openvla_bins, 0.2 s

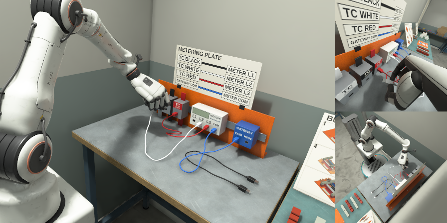R -50 -13 1150, 8 74 67, 89 26 -38, 2, tips 24 50 154, 26 82 157, 9 64 89, -14 61 80, -31 59 73. Base. Camera 596, 8 -90 -42

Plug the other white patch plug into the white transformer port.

107 123 151 126 151 138 0 128 128 128 128 128 128 128 128 128 128 128 128 128 128 128 128 128 128
